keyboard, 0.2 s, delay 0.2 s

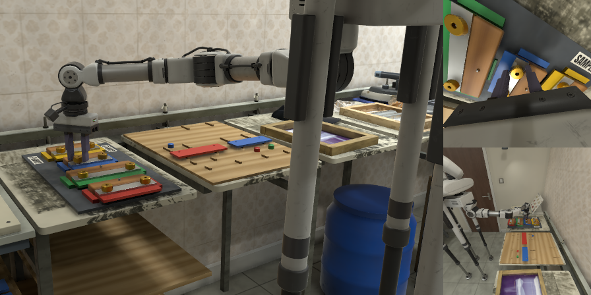R -384 429 1292, 0 100 0, -97 0 25, 33. Base. Camera 478, 1 29 96, 100 -3 0

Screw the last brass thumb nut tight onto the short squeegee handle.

> q24
